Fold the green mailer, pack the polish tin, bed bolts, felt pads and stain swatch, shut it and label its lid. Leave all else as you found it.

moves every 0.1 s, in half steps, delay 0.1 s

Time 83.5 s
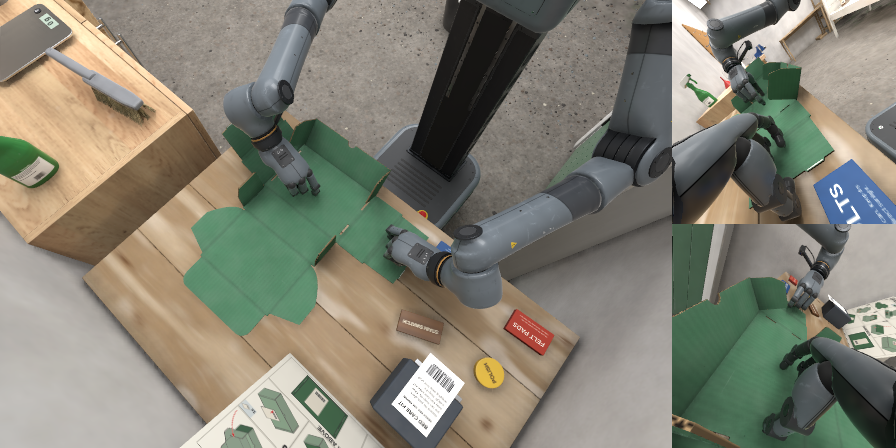C570 R473684341500600500565500424046t516503623i527588625m506544574r487540565e486636440 L532687299489599509576514437027t517484608i527424609m506456575r487460567e624633327

L490500503
L490496503
L490490503
L490484503
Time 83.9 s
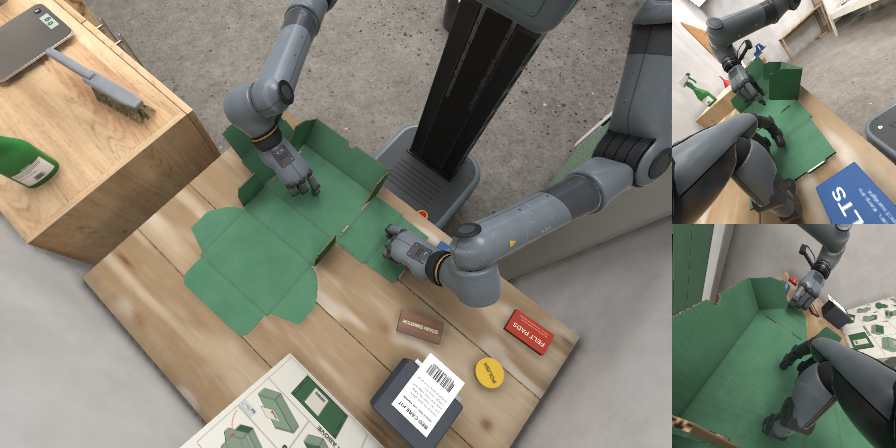C570 R473684341500600500565500424046t516502623i527587625m506544574r487540565e486636440 L531687299490599509576513437029t518485609i527424609m506456575r487460567e624633327

L487476504
L485468508t499497498
L480466509
L478470511
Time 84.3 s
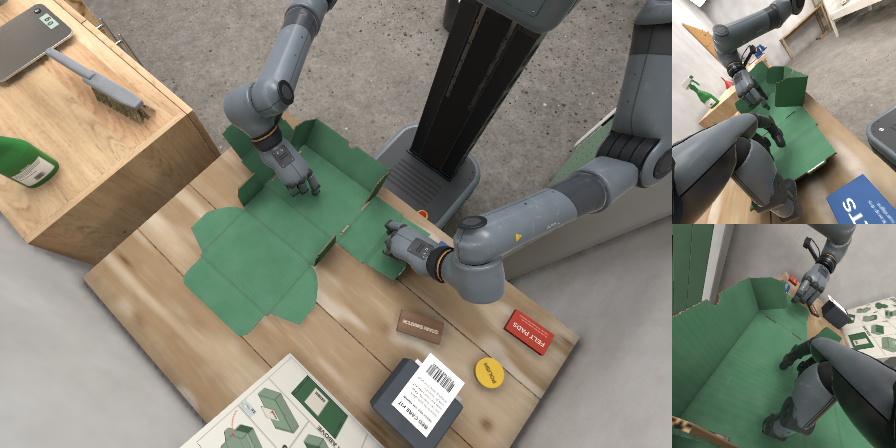C570 R473684341500600500565500424047t516502623i527587625m506544574r487540565e486636440 L531681300490599508576513437029t517485609i527424609m506456575r487460567e624632326

L474474514t500496498
L471478516
L471482516
L476488515504500503500t499497499
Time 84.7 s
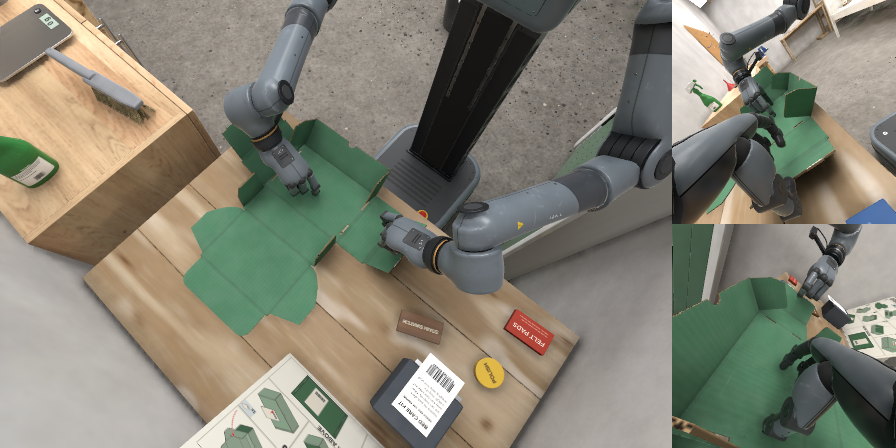C570 R473684341500600499565500424046t516502623i527587625m506544574r487540565e486636440 L527673303490599508576513437027t518483607i527424609m506456575r487460567e623631325

R497532504 L496486497510500512500
L522490477519496523500t498499500
L535534454520466531500t500501501
L532584448520434531500t500502501
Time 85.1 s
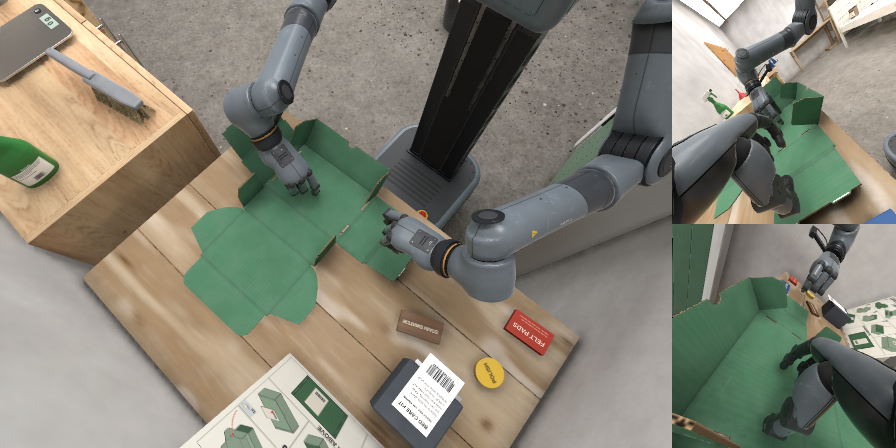C570 R473684341500600500565500424046t516503623i527588625m506544574r487540565e486636440 L528671301478596516576527441025t517481607i527424609m506456575r487460567e625632326

L521582467515446524500
L501544490508476517500t500502500
L483518506
L476504513
